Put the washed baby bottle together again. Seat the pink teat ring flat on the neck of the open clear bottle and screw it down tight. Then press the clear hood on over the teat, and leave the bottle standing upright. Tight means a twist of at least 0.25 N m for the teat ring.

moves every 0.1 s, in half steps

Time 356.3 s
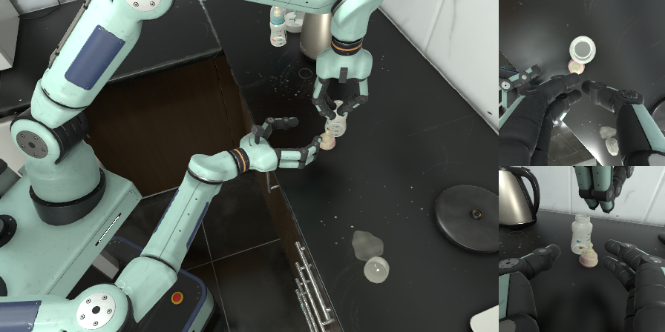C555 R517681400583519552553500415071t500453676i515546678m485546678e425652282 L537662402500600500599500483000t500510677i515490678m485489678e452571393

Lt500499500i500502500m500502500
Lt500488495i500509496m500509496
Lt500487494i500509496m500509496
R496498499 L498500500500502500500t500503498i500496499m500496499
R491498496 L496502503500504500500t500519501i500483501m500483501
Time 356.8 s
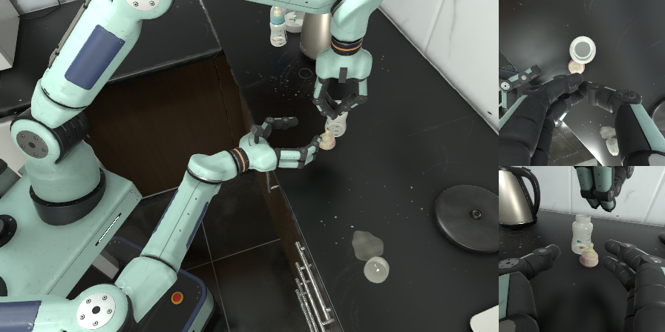C555 R516681399583519552553500415071t500453676i515546678m485546678e425652282 L537662402500600500598500482000t500507674i515492676m485492676e452571393

R488496492 L496502503500506500500t500534502i500467501m500467501
R486496491 L495502503500508500500t500530502i500473501m500473501
R486496491 L493504504500510500500t500519500i500482500m500482500
R484496491 L493504504500510500500
R486496491 L495504503500510500500
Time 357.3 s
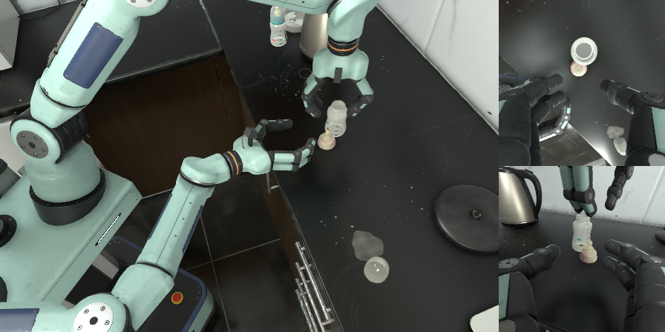C555 R512680397583519552553500415071t500453676i515546678m485546678e425652278 L536663403500600500597500474059t500542676i515460678m485460678e451570394

R488496492 L495504503500510500500
R491496494 L495504503500508500500
R491498496 L495502503500508500500
R493500495 L495502503500506500500
R495500497 L496502503500504500500
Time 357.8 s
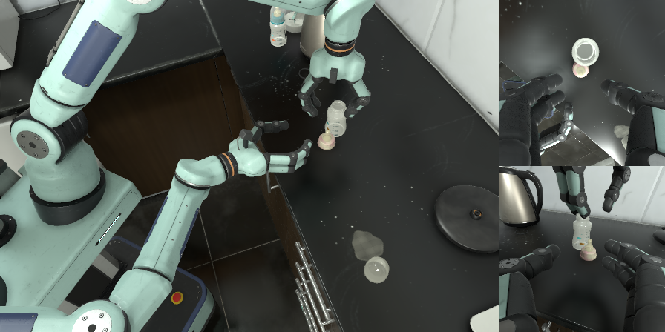C555 R510680395583519552553500415071t500453676i515546678m485546678e425652276 L534664404500600500595500467060t500542676i515460678m485460678e450569395

L498500500500504500500
L498502500
L498512500
L498522500
L500532500
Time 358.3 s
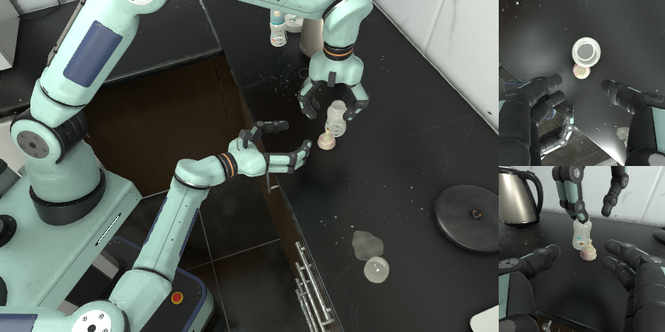C555 R510680395583519552553500415071t500453676i515546678m485546678e425652276 L534668404499600500594501466060t500542676i515460678m485460678e450570396

L500538500
L500536500
L500530500
L500522500
L500514498
